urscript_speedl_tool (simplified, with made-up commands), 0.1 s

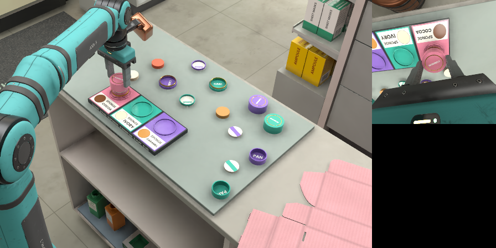R -180 925 1088, 0 100 0, -77 0 64, 57. Base. Camera 1014, 2 72 70, 100 -2 0

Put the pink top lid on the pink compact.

speedl(in_tool([-0.001, -0.008, 0.025, 0.00, 0.00, 0.00]), a=5)
rq_move(136)
set_base([0.000, 0.000, 0.00])
